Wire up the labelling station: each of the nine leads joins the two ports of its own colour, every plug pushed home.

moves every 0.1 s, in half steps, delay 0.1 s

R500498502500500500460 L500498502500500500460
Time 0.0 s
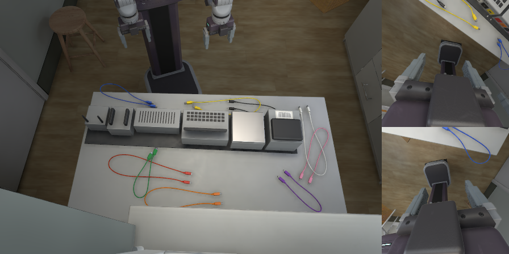C567 R443722443500600501405500469094e430602473 L529716434501600500405501469094e519609483

R486490501500500500460 L505494514500500500460
R468478500500500500460 L514490531500500500460
R444464499500502500476 L525482555500500500469
R426452496 L534474574
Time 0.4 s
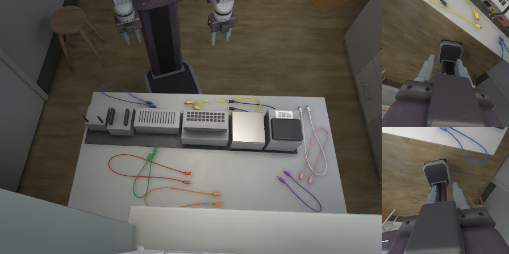C567 R436717442500600501405500469030e426600477 L532714440500600500405500470030e520606487

R414444496 L540470586
R410442494498502502500 L542470590
R410442492 L542470590500502500500
R412444492 L542470588
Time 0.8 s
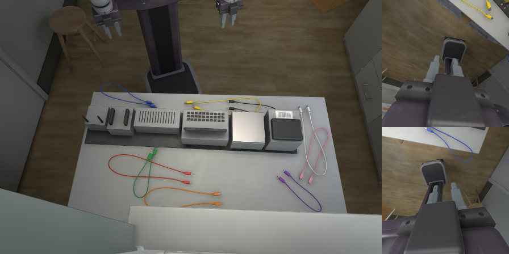C567 R418706441501600500405501470030e419596487 L541708458500600499405500470030e522599502

R424450494 L544470590
R444464497 L544470590
R466478498500502502500 L542472586
R484490499 L540472584
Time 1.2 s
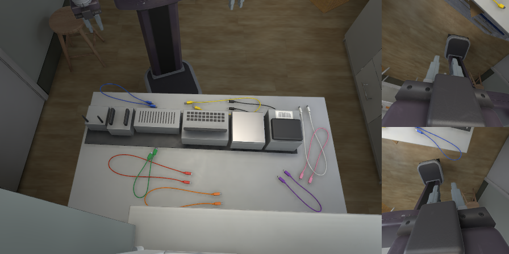C567 R406698439501600500404501471030e418595490 L551701477500600499405499470030e520595516

Re498490490 L535476570e489496527
L527482553
R500500500 L515488531
L507494514
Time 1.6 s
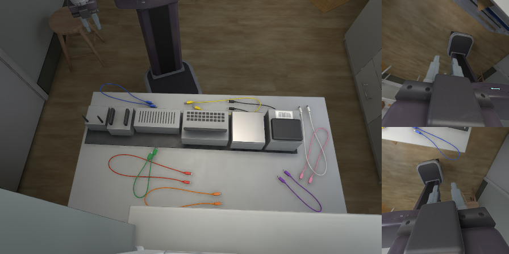C567 R405697439500600500404500471030e417593489 L556697489500600499405499470030e517594522

L502498504502502500500
hold
hold
hold
B504499496
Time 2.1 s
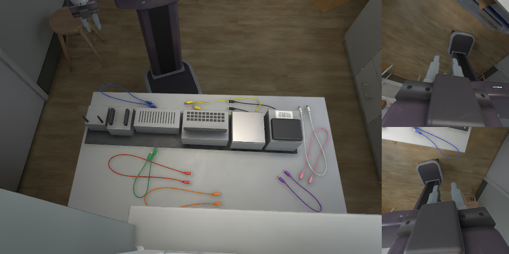C567 R405697439500600500404500471030e417593489 L557697489500600500404500471030e517594522

B514498486
B527495473
B540492461
B550489452
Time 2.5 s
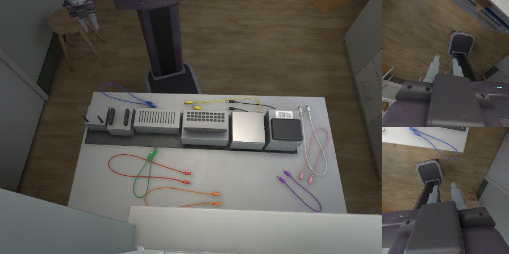C567 R402697438500600499403500475030e417593485 L556697481500600499403500475030e518594514

B557488445
B559487442
B559487442
R496498506500500500500 B554488447
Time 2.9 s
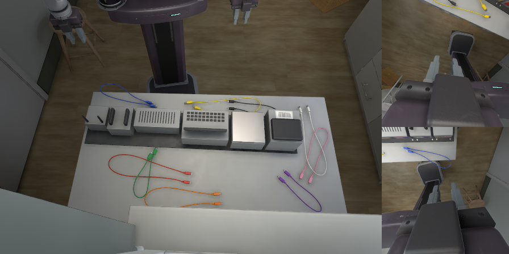C567 R391698422500600500400500490030e412593469 L549698440500600500400500491030e516594482

B546490455
B536493465
B523496477
B510498490
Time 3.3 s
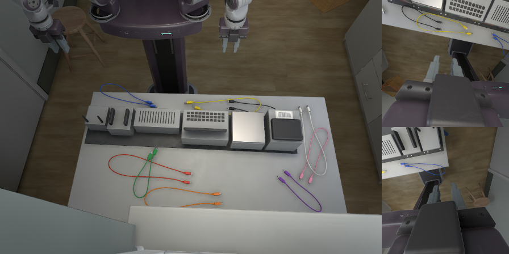C567 R377698411500600500400500505030e406593454 L536697406500600501400500505030e510594451

hold
hold
hold
hold
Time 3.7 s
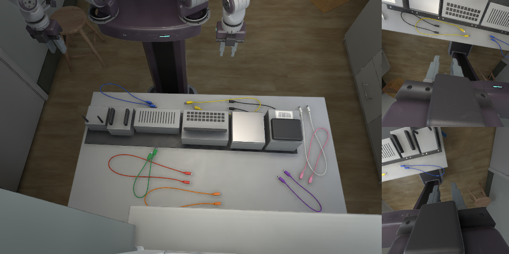C567 R376697412500600500400500506030e405593454 L536697406500600500400500506030e510594450

hold
hold
hold
hold
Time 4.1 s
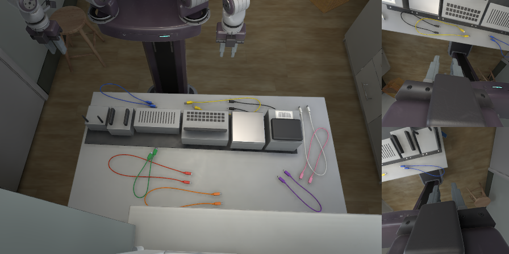C567 R376698411500600500400500506030e405593454 L536697405500600500400500506030e510594450

hold
R500504502 L500504502
R500512500e500514500 L500512500e500514500
R500522498e500526502 L500522500e500526502
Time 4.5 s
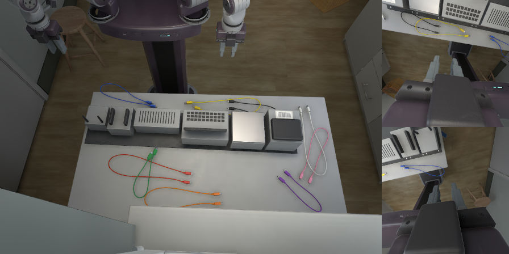C567 R376698411500600500400500506030e405593454 L536698405500600500400500506030e510594450

R500530500e502534502 L500530500e498534502
R500538502e500538498 L500538500e500538498
R500548502e496542496 L500548500e504542494
R500552500e496544492 L500552500e504544494
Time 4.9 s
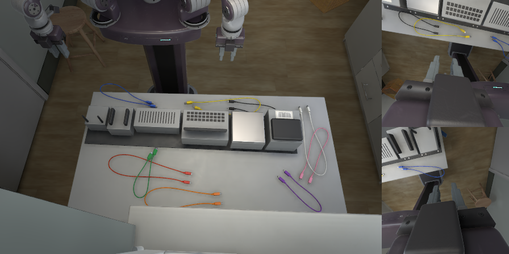C567 R376706411500600500400500506030e405602453 L536706405500600500400500506030e511603449

R500546500e498544498 L500546500e502544498
R500542500e500542500 L500542500e500542500
R500540502e500542500 L500540502e500542500
R500538502e502542502 L500538502e498542502
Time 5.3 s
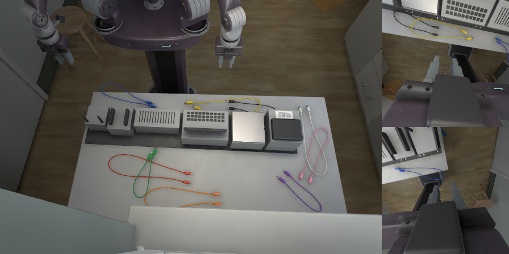C567 R376716411500600500400500506030e404612452 L536716405500600500400500506030e511612449

R500538500e502542502 L500538502e498542502
R500542500e500544500 L500542502e500542500
R500544500e500542498 L500544500e502542498
R500540500e500540500 L500540500e500542500
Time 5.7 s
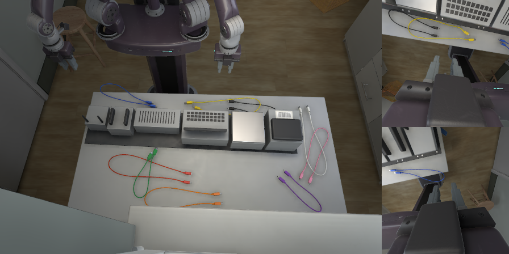C567 R376725411500600500400500506030e404621453 L536725405500600500400500506030e511621449

R500536502e502540502 L500538500e498542502
R500538502e500542502 L500540502e500542500
R500542502e500542498 L500542502e500542500
R500540500e500542500 L500540500e500540500
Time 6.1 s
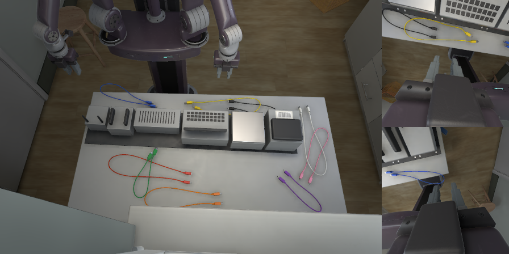C567 R376734411500600500400500506030e404630453 L536734405500600500400500506030e511630449

R500540500e500542500 L500538500e500540500
R500540500e500542500 L500540500e500542500
R500540500e500542500 L500540502e500542502
R500540502e500542500 L500540502e500542500
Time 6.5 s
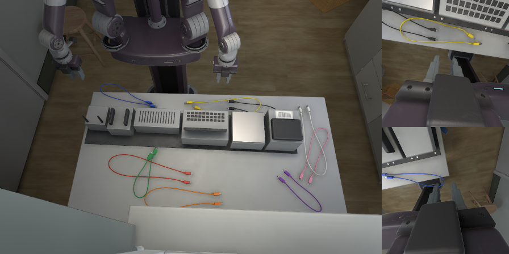C567 R376743411500600500400500506030e404639453 L536743405500600500400500506030e511639449

R500542502e500542500 L500540500e500542500
R500540500e500542500 L500542500e500542500
R500538500e500542502 L500540500e500542502
R500538500e502542502 L500538502e498542502
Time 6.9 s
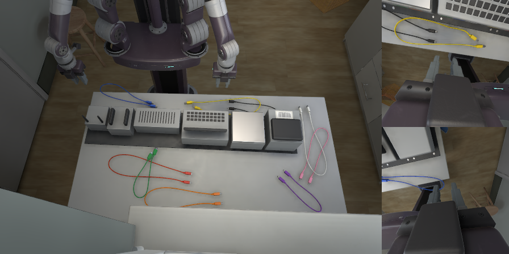C567 R376752411500600500400500506030e404648453 L536752405500600500400500506030e511648449

R500536502e502542504 L500534502e496540504
R500528502e504538506 L500528500e496538506
R500518500e502526504 L500518500e496526504
R500508500e500512500 L500508500e498512502
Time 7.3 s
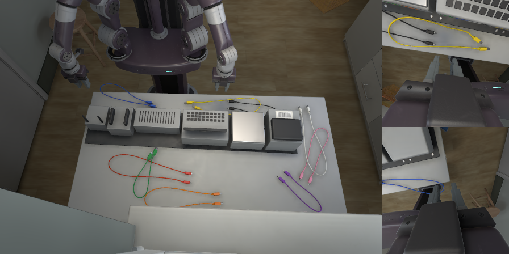C567 R376759411500600500400500506030e405656454 L536759405500600500400500506030e510656450

hold
hold
hold
L488502501500512500500
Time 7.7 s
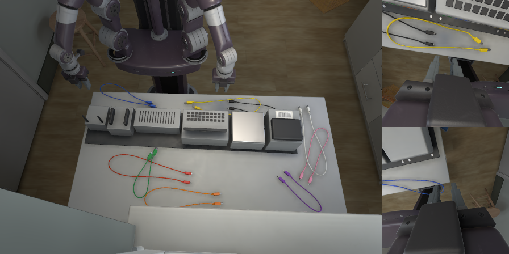C567 R376760411500600500400500506030e405656454 L536760405500600500400500506030e510656450

L476504499500524500500e496496500
Re498498498 L468504500500530500500e496490498
Re500502498 L464506500500534500500e496490496
L462506498500536500500
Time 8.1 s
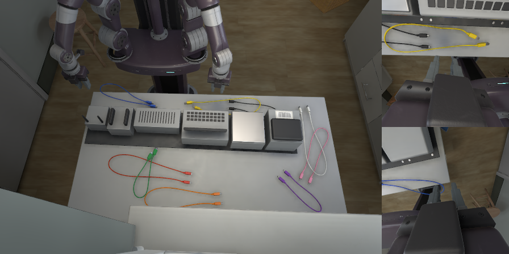C567 R376760411500600500400500506030e405655453 L530761405500600500403500524030e509655450

L464504498500536502500
L464504498500536502500
L464506498498534500500
L462506498498534500500
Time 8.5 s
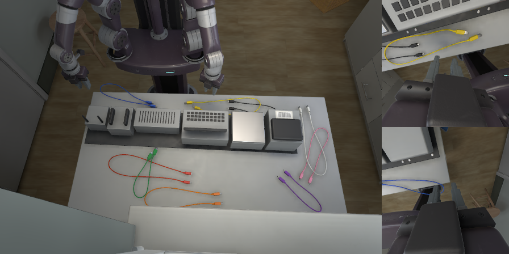C567 R376760411500600500400500506030e405656454 L521762404501600500414500552030e508655450

L462504500500536502500
L464504498500536502500
L464506498500534502500
L464506498500536500500
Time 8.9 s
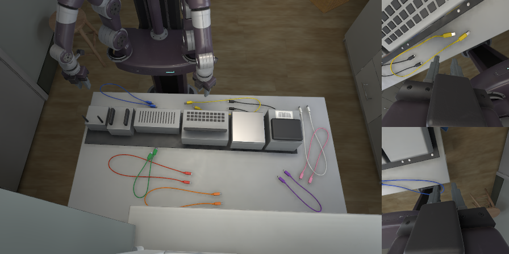C567 R376760411500600500400500506030e405656454 L514763403500600500429500570030e507655451

L464506498500536500500
L464506498500536502500
L464504498500536502500
L464504498498534502500
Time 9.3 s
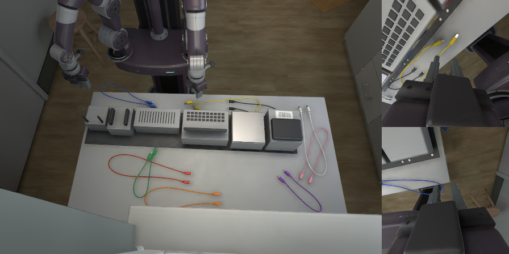C567 R376760411500600500400500506030e405656454 L505765403501600501453500588030e505655449

L464504498498534502500
L464504500500536500500
L464504498500534500500
L468504498500530502500
